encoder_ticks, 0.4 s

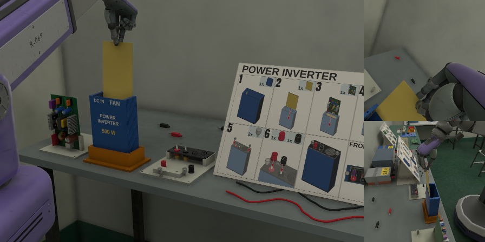R joints 3 105 177 0 -67 2, 799 -21 343, 2 3 -100, 100 -8 1, 0, tips 16 42 121, 23 57 122, 7 52 123, -8 29 65, -17 31 57. Torso joints 628. Base. Camera -546 -453 535, 94 18 -29, 18 -98 -2
2082,3245,177,2053,1283,2071,0,16,42,121,23,57,122,7,52,123,-8,29,65,-17,31,57,628,0,0,2048

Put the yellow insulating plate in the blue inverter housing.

2081,3237,171,2052,1290,2072,0,15,52,117,23,54,121,6,43,118,-9,29,63,-17,31,58,628,0,0,2048
